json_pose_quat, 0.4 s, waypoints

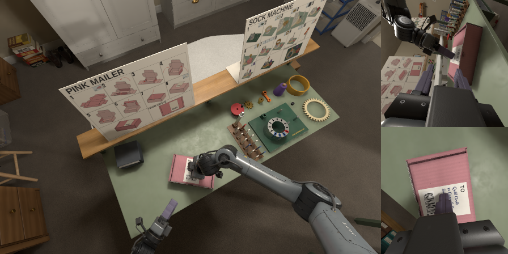R 343 -6 82, 5 31 -95, 99 -16 0, 0. L 192 72 131, 85 -52 -10, -11 2 -99, 48. Base. Head 0 68. Camera 217 0 944, 37 0 -93, 0 -100 0
{"right": {"position": [0.343, -0.006, 0.082], "rotation": [0.103, -0.752, -0.639, -0.122], "gripper": 0.000}, "left": {"position": [0.192, 0.072, 0.131], "rotation": [0.314, -0.374, 0.642, -0.591], "gripper": 0.048}, "base": [0.000, 0.000, 0.000], "head": [0.000, 1.187]}

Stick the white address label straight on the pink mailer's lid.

{"right": {"position": [0.342, -0.006, 0.079]}, "left": {"position": [0.171, 0.097, 0.152], "rotation": [0.316, -0.372, 0.641, -0.592], "gripper": 0.094}, "head": [0.002, 1.187]}
